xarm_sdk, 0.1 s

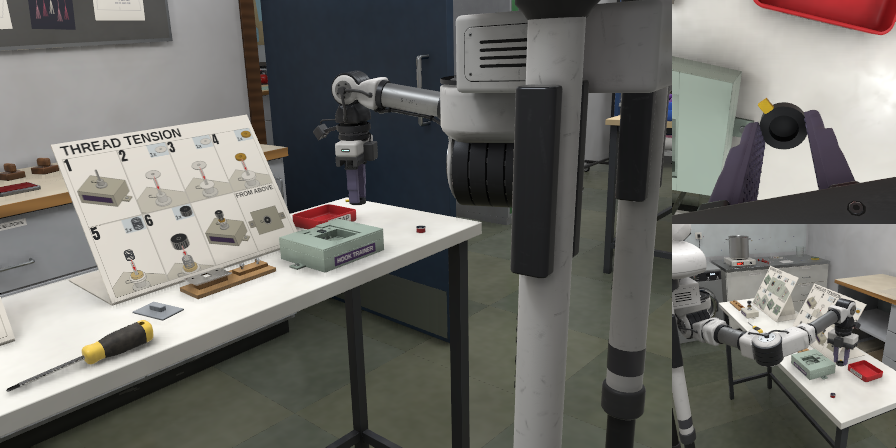R 715 -320 939, 1 -1 -100, 32 -95 2, 32. Camera -114 725 1259, 63 -73 -28, -77 -63 -7
arm.set_servo_cartesian([714.9, -319.6, 938.9, 179.0, -0.5, 18.8])
arm.set_gripper_position(249)

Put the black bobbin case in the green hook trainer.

arm.set_servo_cartesian([702.5, -263.2, 943.9, 179.5, -0.3, -2.7])
arm.set_gripper_position(178)
